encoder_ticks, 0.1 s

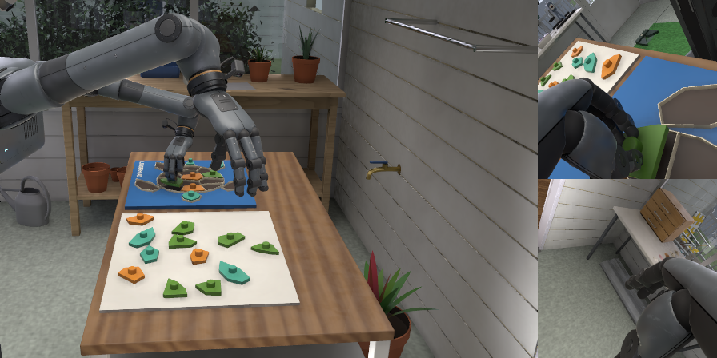R joints 93 60 -58 38 -123 85 -141, 739 -430 1230, 0 0 -100, 69 -72 0, 96, tips 17 -13 122, 29 106 123, 6 107 125, -18 107 121. L joints -2 81 -9 85 120 -87 -107, 388 503 862, 0 -3 -100, 13 99 -3, 11, tips 17 -32 123, 25 -61 125, 6 -59 124, -13 -42 56. Torso joints 678. Base. Camera 870 -1325 1560, -8 93 -35, 99 10 4
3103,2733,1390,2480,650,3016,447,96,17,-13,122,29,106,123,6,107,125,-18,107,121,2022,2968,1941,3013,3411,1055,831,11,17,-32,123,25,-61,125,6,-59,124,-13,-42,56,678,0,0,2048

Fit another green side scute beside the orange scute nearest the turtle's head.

3102,2733,1389,2481,650,3016,448,96,17,-13,122,29,106,124,6,107,125,-18,107,121,2026,2960,1934,3007,3401,1057,826,0,19,-49,117,24,-51,121,6,-51,121,-13,-42,56,678,0,0,2048
